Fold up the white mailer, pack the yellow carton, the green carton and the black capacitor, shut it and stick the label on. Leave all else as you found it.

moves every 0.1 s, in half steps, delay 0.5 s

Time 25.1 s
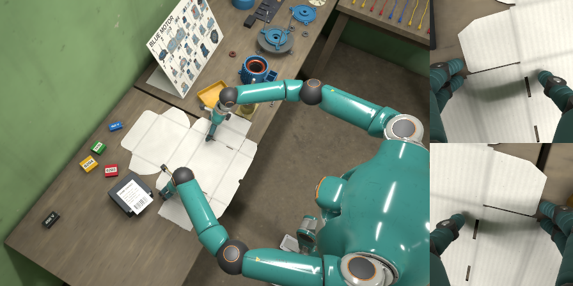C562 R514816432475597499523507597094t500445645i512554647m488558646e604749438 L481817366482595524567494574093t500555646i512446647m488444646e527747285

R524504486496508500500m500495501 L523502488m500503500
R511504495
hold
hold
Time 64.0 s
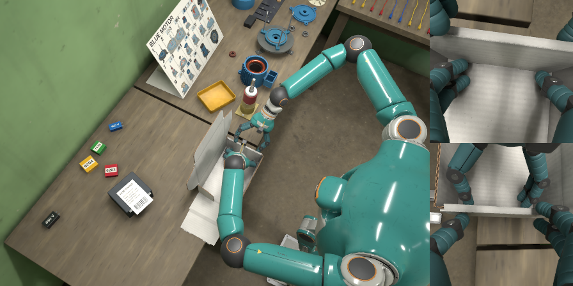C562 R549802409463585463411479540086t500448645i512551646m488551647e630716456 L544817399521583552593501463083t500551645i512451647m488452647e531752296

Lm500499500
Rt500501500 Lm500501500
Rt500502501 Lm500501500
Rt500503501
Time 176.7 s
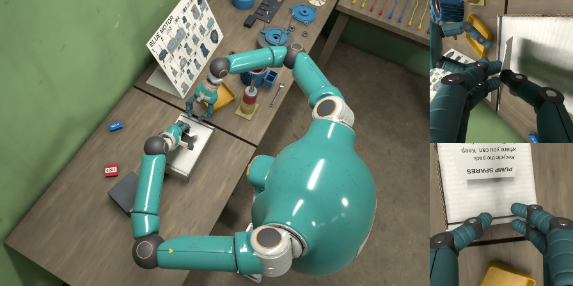C562 R496791434465589471414482548023t500480645i512520647m488520647e587748474 L487777405530570564471571436000t500507644i512494646m488494646e470744293

R492500489498500501500 L493530483
R485502476497500504500 L489530476
R476504460496502505500 L489532474
R471506450494502506500 L489532479
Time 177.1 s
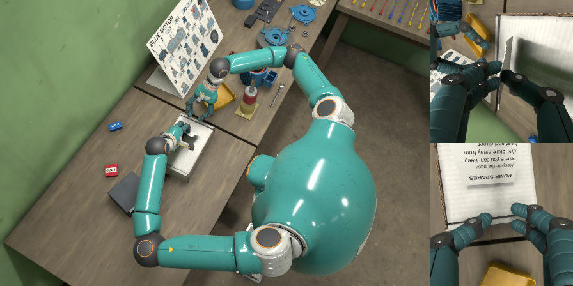C562 R496791434465589471414482548023t500480645i512520647m488520647e587748474 L487782406530571564471571436000t500507644i512494646m488494646e471746294

R470512448494502506500 L491534482
R473520453494502506500 L492532486
R482528467496502505500 L496526488
R491534482497500504500 L496518493
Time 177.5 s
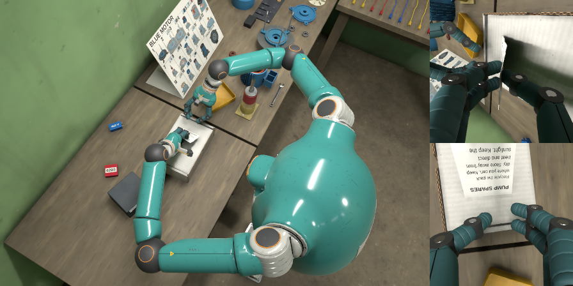C562 R493792429463588469415482549023t500480645i512520647m488520647e584750472 L485788402530570564471571436000t500507644i512494646m488494646e472750290

R496532493 L498510496
R499524498 Lt500494497i500507496m500507497
R501520502t500498501 Lt500498499i500502499m500502499
Rt500497501 Lt500501500i500499500m500499500
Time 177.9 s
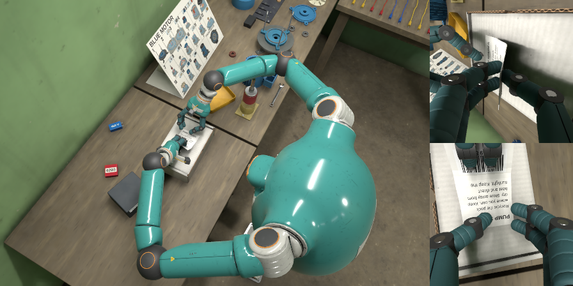C562 R488796419460585466416481551023t500480645i512520647m488520647e579755469 L483795399530570564471571436000t500507644i512494646m488494646e473753287

Lt500502500i500497500m500498500
Rt500496502 Lt500503500i500496500m500497500
Rt500496502 Lt500505500i500495500m500495500
Rt500495503 Lt500510500i500491500m500491500
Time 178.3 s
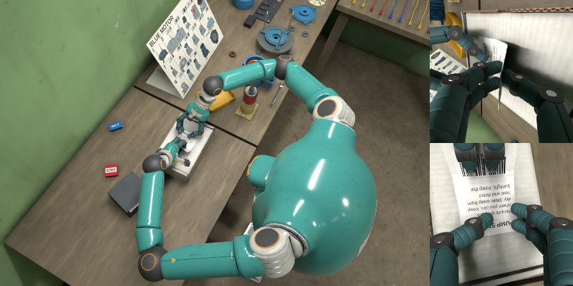C562 R487799418458584465416480551022t500481644i512520647m488520647e579757468 L483796398530570564471571436000t500507644i512494646m488494646e473754286

Lt500511500
Rt500494503 Lt500511501
Rm500499500 Lt500508501
Rt500493503
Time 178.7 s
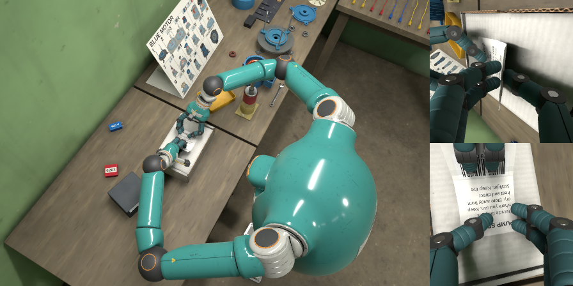C562 R487799418458584465416480551022t500481644i512520647m488520647e579757468 L483796398530571564471571436002t500510644i512491646m488491646e473754287

hold
Rt500492503 Lt500500501
Lt500499500
Rt500491503 Lt500498500
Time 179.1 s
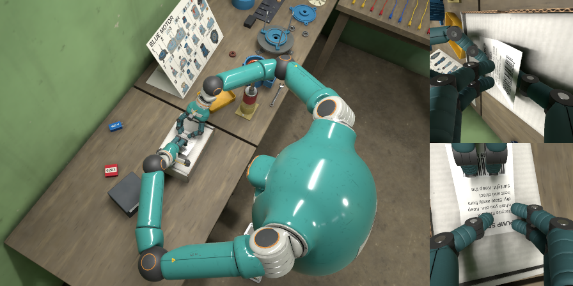C562 R487799418459584464416480551022t500481645i512520647m488520647e579757468 L484796398530571564471571436022t500522645i512483646m488484646e473754287

Lt500497500
Lt500497500
Rt500490503 Lt500497500
hold
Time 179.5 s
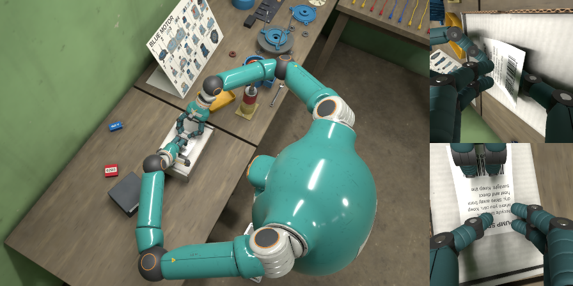C562 R487799418459584464416480551022t500481645i512520647m488520647e579757468 L484796398530571564471571436023t500524646i512483646m488483646e473754287

Lt500498499
Rt500490504
L496500502t500499500
Rt500489504
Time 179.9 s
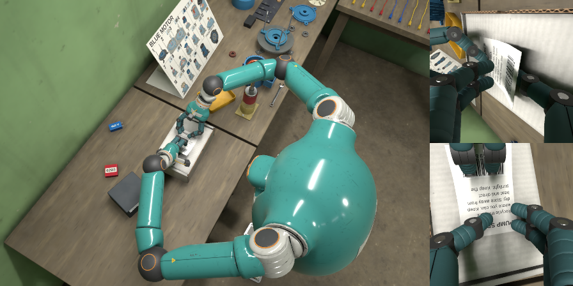C562 R487799418459584464416480551022t500481645i512520647m488520647e579757468 L484796398530571564471571436020t500520646i512483646m488483646e473754286

Rt500489503
hold
L496498497t500503500i500497500m500497500
R502518499t500489503 L487494475t500504500
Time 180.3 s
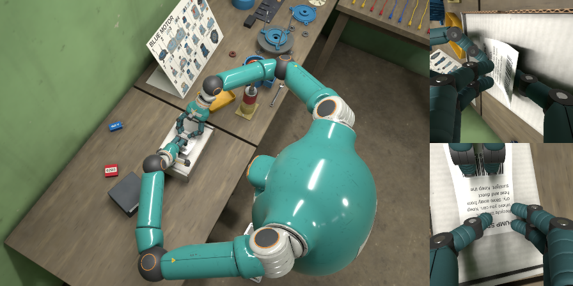C562 R487799418459584465416480551022t500480645i512520647m488519647e579757468 L484796398530571564471571436018t500519645i512483646m488483646e473754286

R502514499t500489503 L478490451t500505500i500496500m500495500e500482453
Rt500489503 L472490431t500506499i500496500m500496500
Rt500491502 L472492427498500501500t500506499i500496500m500496500
R502516504t500493502 L474498430
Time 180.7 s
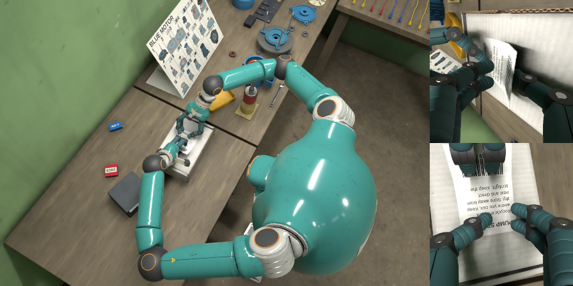C562 R487798418459584465416480551023t500480645i512520647m488519647e579757468 L483796398530571564471571436019t500519646i512483646m488483646e473754286

L479506439
R504514503505500504500t500495501 L485522460
R504512500506500508500 L495536487
R503510496507500510500t500496501 L503536510t500499500
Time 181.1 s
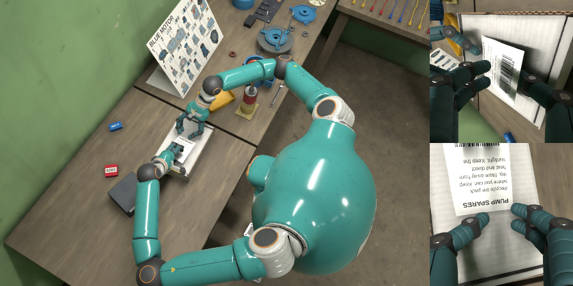C562 R487798418459584465416480551026t500476646i512520647m488519647e579757468 L479794386529571564471571436030t500525645i512478646m488478646e474751275

R500508491507500510500t500497501 L509528520t500498500
R494510480 L506518515t500497500
R488510470t500498501
R486510465 Lt500498500
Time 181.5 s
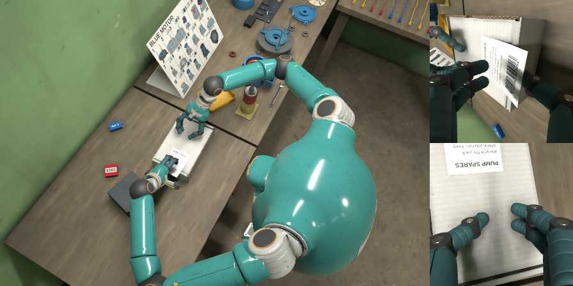C562 R487798418456583466417477551026t500476646i512520647m488519647e580757469 L476798377530571564470571436034t500528645i512477646m488477646e476752267

R487508464t500497501
R488508465t500497501e475504486 Lt500498500
R488508465
R487508466
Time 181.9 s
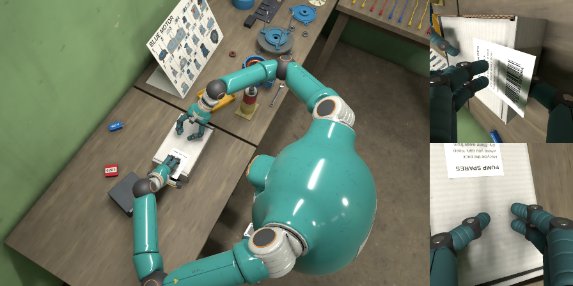C562 R486798414453582468418472550025t500478646i512520647m488519647e579758468 L477802380530571564470570436032t500526645i512477646m488477646e476754270

R487508464 Lt500498500
R488508465
R489508467
R488506470 Lt500498500
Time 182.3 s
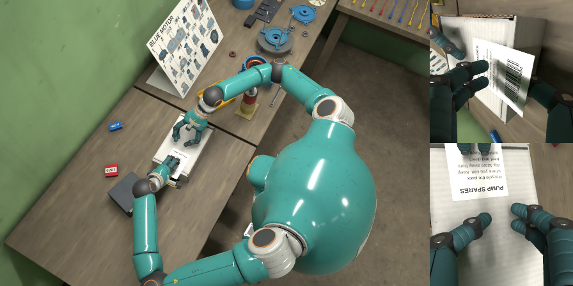C562 R483798407452582468418472550023t500479645i512520647m488519647e574759465 L477802380529571564470570436031t500525645i512477646m488477646e476754270

R492506477
R496508488t500495502
hold
hold
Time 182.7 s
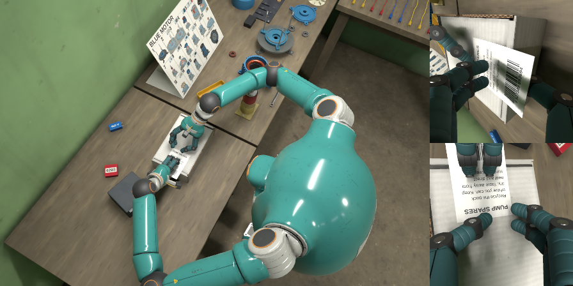C562 R480798400452582469418472550022t500480645i512520647m488519647e568761461 L477802380529571564470570435031t500525646i512477646m488477646e476754270

L493508490500502500500
Rt500495502 L484514479500506500500t500495499i500502500m500502500
L482514475500506500500t500493498i500504499m500504499
L484506479500506500500t500493498i500505499m500505499
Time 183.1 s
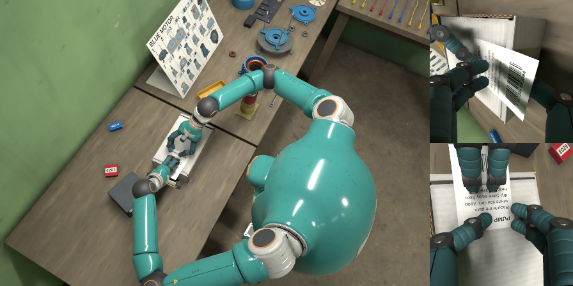C562 R479798397452582468418472550023t500480645i512520647m488519647e566761460 L477802379529571564470570436031t500524646i512477646m488477646e476754270

L489498488t500497500i500504500m500504500
R500508500t500494502 L495494496t500498501i500503501m500503501
L500492500t500498501i500503501m500503501
L501492502t500497501i500504501m500504501
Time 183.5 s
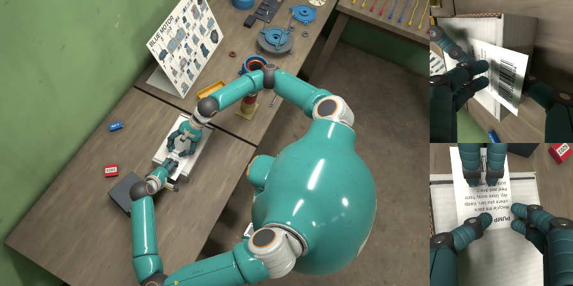C562 R479798397452582468418472550023t500480645i512520647m488519647e566761460 L474803376531571563468571437025t500520645i512478646m488478646e477755268

L498492501t500496500i500505500m500505500
L498492501t500496500i500505500m500505500e496488500
L500490500t500495500i500506500m500506500
L500492500t500496500i500505500m500505500
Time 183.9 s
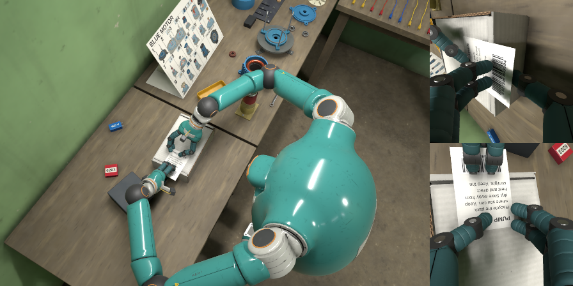C562 R479798397452582468418472550023t500480645i512520647m488519647e566761460 L473802375532571563467570437017t500516645i512482646m488482647e477754267

R500504500t500494502 L500496500t500496500i500505500m500506500
R501500502 Lt500496500i500506500m500506500
R508490514 Lt500496501i500506500m500505500
R515482528t500495501 Lt500497498i500503498m500503498
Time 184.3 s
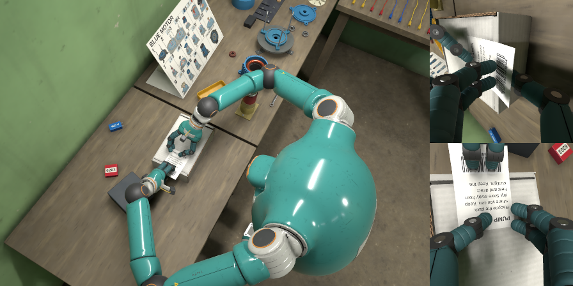C562 R479798397452582468418472550023t500480645i512520647m488519647e566761460 L473800375532571563467570437007t500512645i512487647m488487647e477752267

R517486536t500501499 Lt500492495i500506496m500507496
R516502539t500504499 Lt500488493i500509495m500510495
R514518531t500504499 Lm500509496
R510526522t500503499 Li500509496m500509496
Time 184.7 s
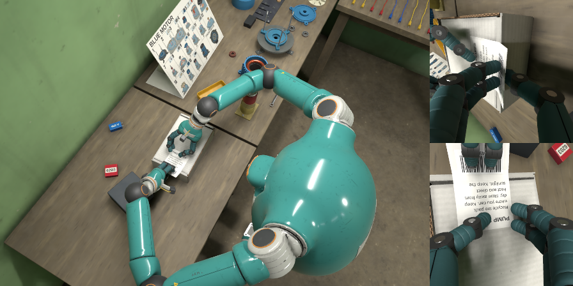C562 R480797398453582468418472550027t500476647i512520647m488519647e567761461 L473800375532571563467570437000t500508646i512492648m488492648e477752267

R505518513
Lm500510496
hold
hold
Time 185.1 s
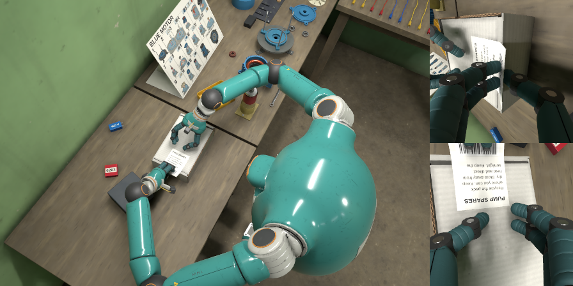C562 R483797406453582469418472550025t500477646i512520647m488519647e573759465 L473800375532571563467571437000t500507645i512493646m488493646e477752267

R499512503 L501488502
R499514503 L503474505
R499516503t500498501 L502464508
L503466510
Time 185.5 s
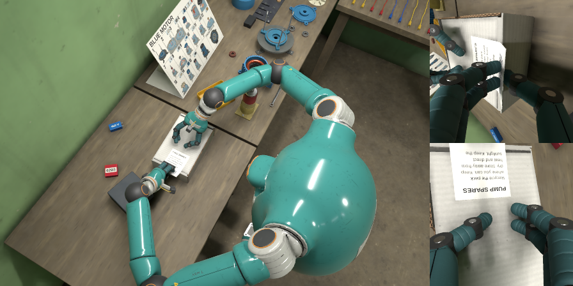C562 R484798407452582468418472550023t500480645i512520647m488519647e575760465 L473800375532571563467571437000t500506644i512493646m488493646e477752267

Rt500497502 L504464512
L505462513
Rt500496502 L507456517
R498510505t500495503 L508452519
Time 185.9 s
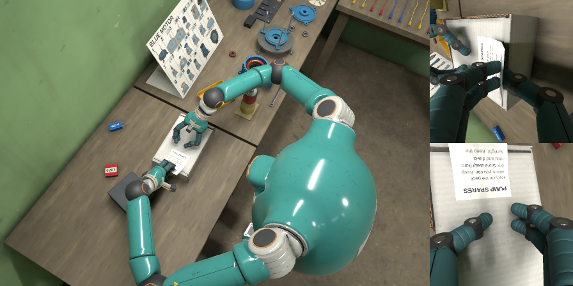C562 R484799407452582468418472550022t500481644i512520647m488519647e575760465 L474795376532571563467570437000t500506644i512493646m488494646e476750268

R499494507 L509448520
R503474514504502498500t500494502 L510450522
R514464535503500494500 L513460532
R528466560502498490500t500501499e529456528 L517472541500498500500e490484537
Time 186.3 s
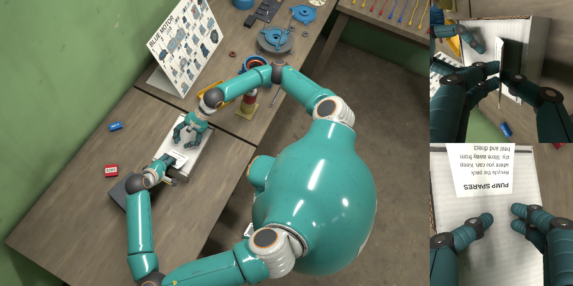C562 R484799407453582468418472550021t500481644i512520647m488519647e575760465 L475787379532571563467570437000t500506644i512493646m488494646e474747270

R533478575501498488500t500503499 L520488550e491490543
R535486579503498489500t500503499 L519498556502496499500e492498548
R535500579502498487500 L520508558500496500500
R532506572502500487500 L523510556500496500500
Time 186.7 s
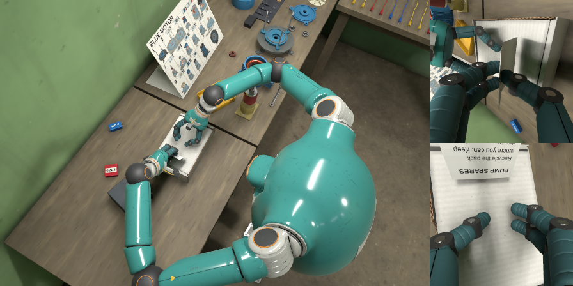C562 R485794411454584469418473550027t500476647i512520647m488519647e575757467 L477776384532571563467570437000t500506644i512493646m488494646e472743274

R520502546 L523508556500496500500
R508502519501500497500 L522514549500496500500
R502502504 L514510531
hold
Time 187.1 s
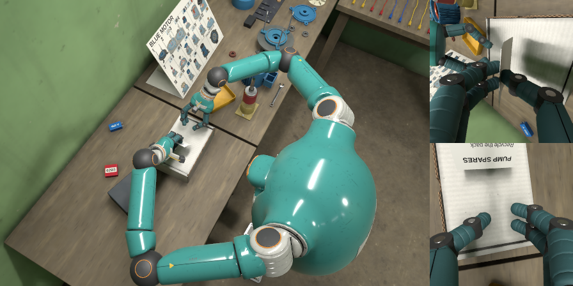C562 R493791428462587470415480549024t500478646i512520647m488519647e584749473 L482776395531571563469570436000t500506644i512493646m488494646e470742284

hold
hold
R500502500
hold
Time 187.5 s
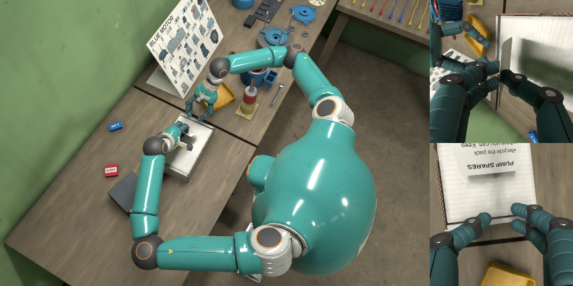C562 R496791434465589470414482548024t500479646i512520647m488519647e587748474 L486777405529571564470570435000t500506644i512493646m488494646e470743294

hold
L502502499
hold
hold
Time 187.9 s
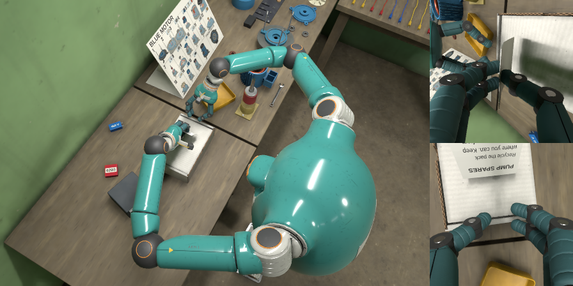C562 R496791434465589471414482548024t500479646i512520647m488519647e587748474 L486777405529571564470570436000t500506644i512493646m488494646e470743294

hold
hold
hold
hold
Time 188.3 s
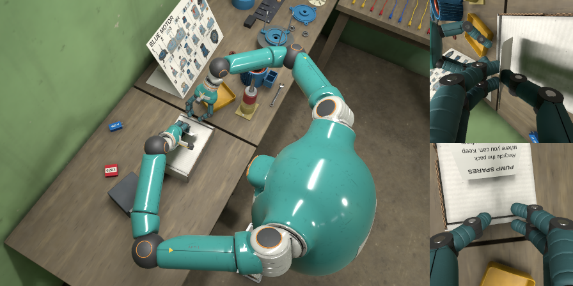C562 R496791434465589471414482548024t500479646i512520647m488519647e587748474 L486778405529571564470570436000t500506644i512493646m488494646e470743293

hold
hold
L504512507
L507524512
L504528507
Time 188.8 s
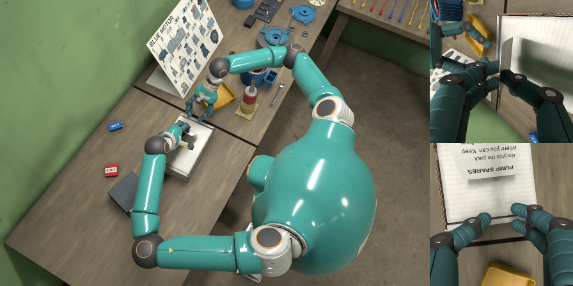C562 R496792434465589471414482548024t500479646i512520647m488519647e587748474 L486778405529571564470570436000t500506644i512493646m488494646e470743293

R499500498 L499526498
R497500490498500501500 L494528485
R492500477 L489530476
R484502458496500502500 L488530473
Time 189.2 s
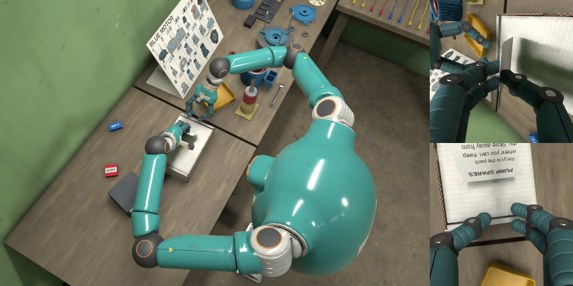C562 R496792434465589471414482548024t500479646i512520647m488519647e587748474 L487780407529571564470570435000t500506644i512493646m488494646e470745295

R477504444492502502500 L489530476
R476510438490502503500 L490534481
R478514442493502504500 L492534486
R484526457495500503500 L494528489e503506489
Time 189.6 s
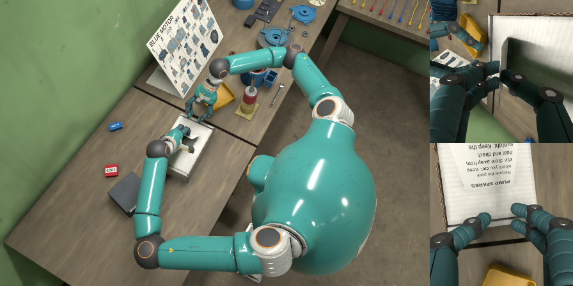C562 R495792432465589470414482549024t500479646i512520647m488519647e586749473 L486786404529571564470570436000t500506644i512493646m488494646e471748292

R488534473495500503500 L496522493
R495532487 L498512496
R500524496 Lt500493497i500507497m500507497
R500514500 Lt500498499i500502499m500503499
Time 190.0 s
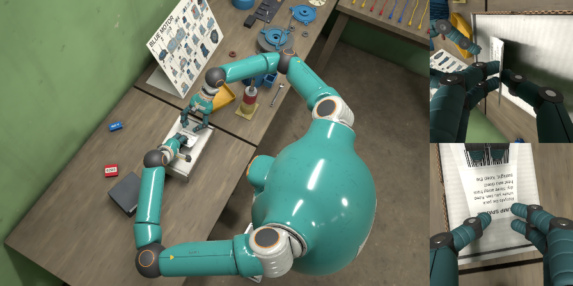C562 R490794419463586465415483551024t500479646i512520647m488519647e580753470 L484793400529571564470571436000t500506644i512493646m488494646e472752288

Lt500501500i500499500m500499500
Rm500501500 Lt500502500i500498500m500498500
Lt500503500i500496500m500496500
Lt500504500i500495500m500495500
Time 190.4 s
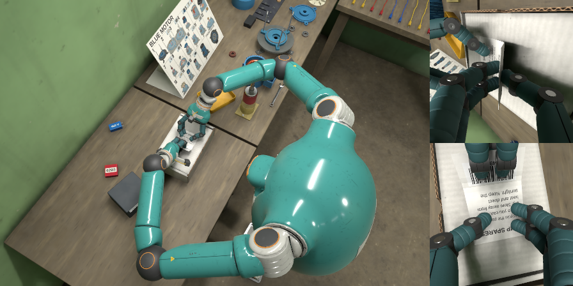C562 R489799415461585463416483551023t500479645i512520647m488519647e579757468 L483796399529571564470571436000t500506644i512493646m488494646e473752287

Rm500500501 Lt500510500i500492500m500491500
Lt500512501
Lt500511501
Lt500508501
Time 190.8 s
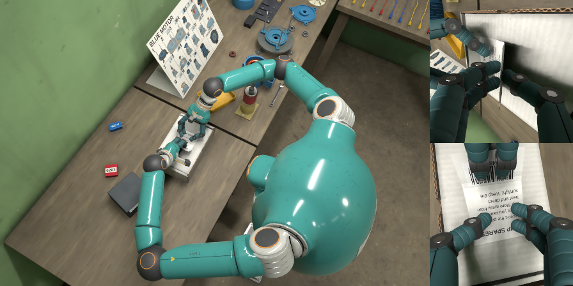C562 R489799415461584463415483551023t500479645i512520647m488520646e579757468 L484796399529571564470570436000t500508644i512491646m488492646e473752287

Rt500499501
hold
Lt500501500
Lt500499500
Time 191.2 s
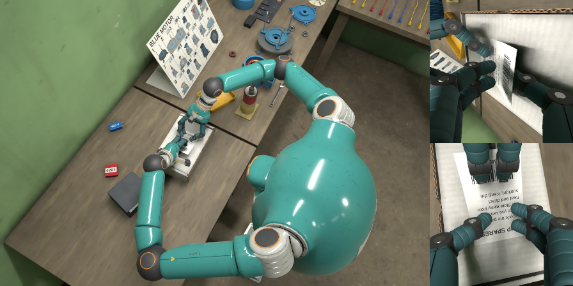C562 R489799415461584463415483551023t500479645i512520647m488520646e579757468 L484796399529571564470570436018t500519645i512484646m488484646e473752287

Rm500501501 Lt500498500
hold
Lt500498500
Lt500498500
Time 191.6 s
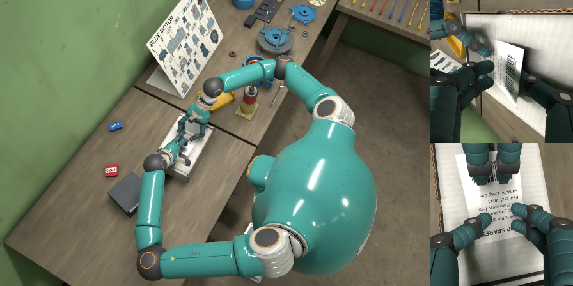C562 R489799415461584463416483551023t500479645i512520647m488520646e579757468 L484796399529571564470571436023t500523646i512483646m488483647e473752287

Rt500498501 Lt500497500
hold
Lt500498500
hold
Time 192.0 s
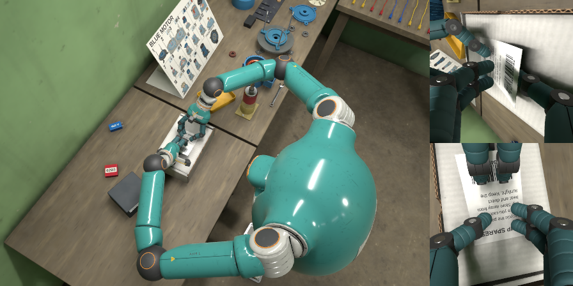C562 R489799415461584463416483551023t500479645i512520647m488520646e579757468 L484796399529571564470570436021t500521646i512483646m488483647e473752287

hold
R501514502 L489492476t500503500i500497500m500497500
L478482451t500505500i500495500m500496500
L472476435t500507499i500494500m500495500
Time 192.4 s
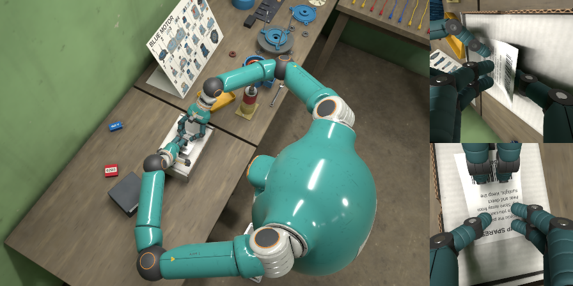C562 R489799415461585463416483551023t500479645i512520647m488520646e579757468 L484796398529571564470570436018t500518646i512483646m488483647e473752287

L473474433t500505499i500497500m500497500
R501510502t500496501m500501501 L475474436t500505499i500497500m500497500
R503504501 L481476444
R500492496 L488482461
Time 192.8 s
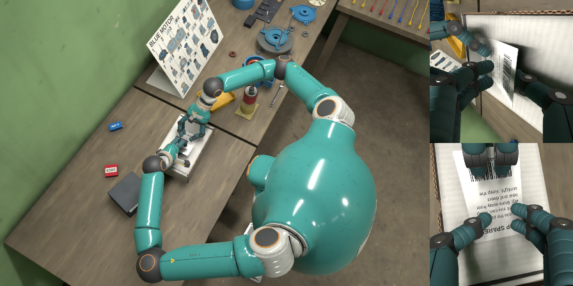C562 R488799415461584463416483551023t500480646i512520647m488520647e579757468 L482794394529571564470571436022t500520646i512481646m488481647e473751282

R496482488 L492490477
R489480476t500501500 Lt500499500
R488492470m500499499
R490510473 L500502500t500498500
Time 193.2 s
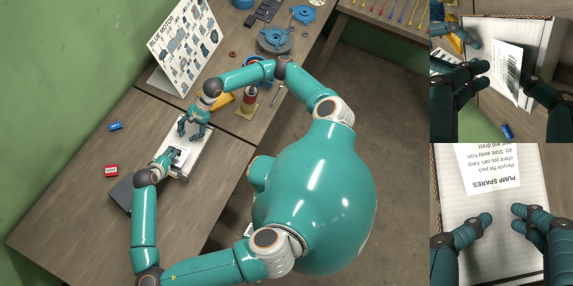C562 R489799415461585463416483551024t500479646i512520647m488520647e579757468 L477789381529571564470571436032t500527645i512477646m488477647e474747270

R494522480 Lt500498501
R497524490
R501520497
Lt500499500
